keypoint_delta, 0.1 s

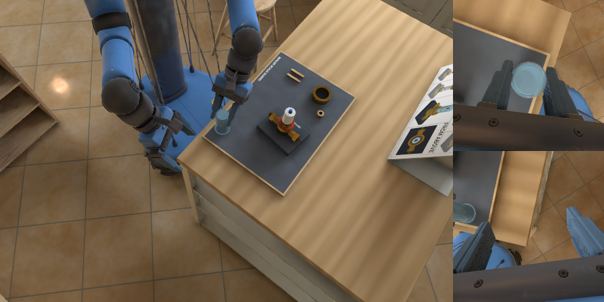R -92 806 357, 50 85 -15, -29 0 -96, 94. L 9 874 488, -27 83 -49, -88 -1 47, 41. Base. Camera 956, 2 92 40, 100 -2 0

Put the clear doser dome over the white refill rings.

R500500500 L500500500505501498496501503 B500500500
